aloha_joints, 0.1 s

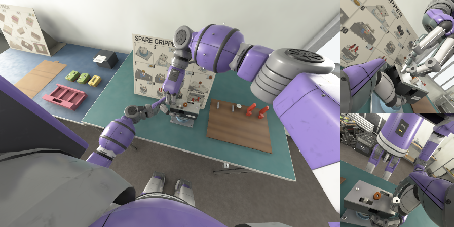R joints 88 1 -92 61 116 -93 -107, 378 77 990, -1 0 -100, -97 23 1, 18, tips 17 30 124, 23 62 125, 6 63 124, -10 42 58. L joints 2 15 -5 96 97 -47 -6, 379 47 920, -3 -98 -19, -100 3 -1, 50, tips 16 -14 124, 21 -78 126, 4 -79 125, -12 -78 122. Torso joints 524. Base. Head 15 61. Camera 85 17 1402, 47 13 -87, 26 -97 0
[0.030, 0.261, -0.094, 1.674, 1.687, -0.827, -0.101, 0.52, 0.016, -0.014, 0.124, 0.021, -0.078, 0.126, 0.004, -0.079, 0.125, -0.012, -0.078, 0.122, 1.542, 0.013, -1.604, 1.063, 2.019, -1.628, -1.874, 0.18, 0.017, 0.030, 0.124, 0.023, 0.062, 0.125, 0.006, 0.063, 0.124, -0.010, 0.042, 0.058, 0.524, 0.000, 0.000, 0.000, 0.261, 1.065]

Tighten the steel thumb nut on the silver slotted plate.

[0.034, 0.263, -0.098, 1.676, 1.680, -0.825, -0.092, 0.37, 0.017, -0.051, 0.114, 0.021, -0.058, 0.122, 0.004, -0.068, 0.123, -0.012, -0.073, 0.121, 1.539, 0.121, -1.594, 1.206, 2.029, -1.450, -1.628, 0.03, 0.015, 0.040, 0.121, 0.023, 0.060, 0.123, 0.006, 0.060, 0.123, -0.010, 0.042, 0.057, 0.524, 0.000, 0.000, 0.000, 0.261, 1.065]
